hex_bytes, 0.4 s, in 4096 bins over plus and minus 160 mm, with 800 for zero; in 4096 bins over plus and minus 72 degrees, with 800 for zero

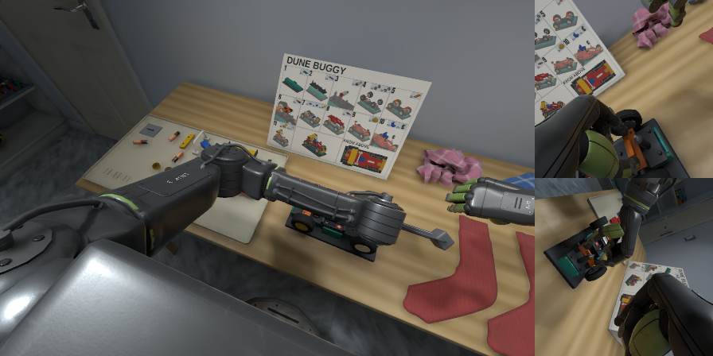R 418 466 245, 0 89 46, -94 -16 31, 0, tips 21 44 80, 17 48 124, 6 43 75, -10 40 66, -22 39 60. L 256 545 243, 9 100 -4, -41 0 -91, 19, tips 15 -22 124, 15 -68 125, 7 -43 68, -10 -41 61, -22 -40 56. Base. Head 22 55. Camera 625, 0 82 58, 100 0 0

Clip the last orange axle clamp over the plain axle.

800800800800800800FFF8008008008008008008008008008008008008008008008047FF7E8800800800D0B8008008008017F17FC7F480D827802801824805805816800800800800800
